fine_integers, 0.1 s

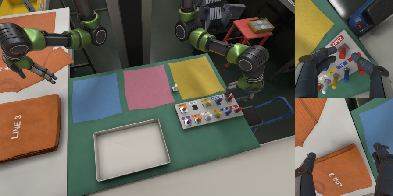R 258 -498 149, 0 0 -100, 34 94 0, 126, tips 0 -75 146, 12 74 147, -12 74 147. L 523 398 64, -4 -7 -100, 72 69 -8, 33, tips 0 25 145, 12 -24 146, -12 -25 147. Base. Camera 758 -100 707, -45 11 -89, 23 97 0
25758,-49756,14852,5491,30897,-1,12610,0,-7486,14559,1151,7364,14673,-1152,7364,14673,52281,39817,6427,-12363,-28767,1272,3265,0,2522,14510,1151,-2420,14632,-1152,-2486,14659,0,0,0

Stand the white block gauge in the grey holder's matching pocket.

25766,-49761,14847,5492,30908,15,12610,0,-7483,14560,1151,7361,14675,-1151,7361,14675,52247,39629,9134,-12364,-28767,1277,3272,0,2530,14505,1151,-2469,14627,-1151,-2487,14625,14,-7,1
